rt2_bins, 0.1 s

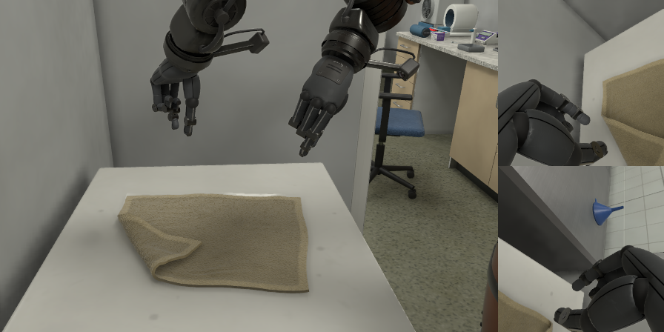R 312 362 1076, 26 21 -94, -59 81 2, 14, tips 12 20 105, 13 58 105, 5 37 63, -9 34 56. L 471 479 1078, -1 0 -100, -99 -14 1, 13, tips 12 -21 105, 13 -58 106, 5 -37 63, -9 -34 56. Camera -137 727 1289, 79 -47 -39, -52 -86 0

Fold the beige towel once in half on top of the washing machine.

0 127 130 126 127 127 136 211 128 128 128 128 128 128 128 128 128 128 128 128 128 128 126 128 128 128 213 128 128 128 128 128 128 128 128 128 128 128 128
